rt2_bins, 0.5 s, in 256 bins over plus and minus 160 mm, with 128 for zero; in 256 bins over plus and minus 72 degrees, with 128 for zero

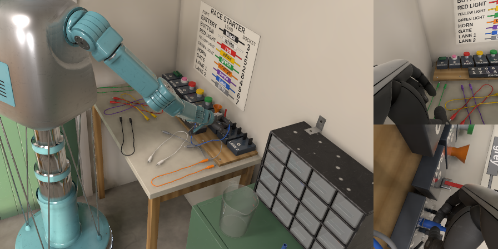R 512 -578 58, 24 -79 -56, 96 29 1, 0, tips 16 36 105, 19 57 108, 6 44 66. L 382 114 297, -4 -50 -86, -100 8 -1, 12, tips 17 -28 107, 17 -66 108, 6 -44 74. Base. Camera -757 -979 994, 73 36 -58, 50 -86 9

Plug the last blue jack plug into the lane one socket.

0 129 128 126 128 128 128 255 128 128 128 128 128 128 128 129 127 128 128 128 128 128 128 222 128 128 128 128 128 128 128 128 128 128 128 128
